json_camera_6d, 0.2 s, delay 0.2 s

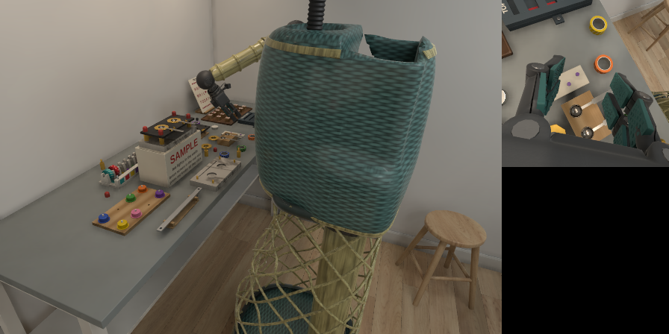R -90 -268 1694, 52 59 62, 43 45 -78, 62. Base. Camera 1575, 2 -87 -49
{"arm": {"position": [-0.090, -0.268, 1.694], "rotation": [0.740, -0.672, 0.015, 0.427, 0.453, -0.782], "gripper": 0.062}, "base": [0.000, 0.000, 0.000]}

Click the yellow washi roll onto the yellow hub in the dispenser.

{"arm": {"position": [0.006, -0.269, 1.737], "rotation": [0.654, -0.733, -0.189, 0.292, 0.475, -0.830], "gripper": 0.062}, "base": [0.000, 0.000, 0.000]}
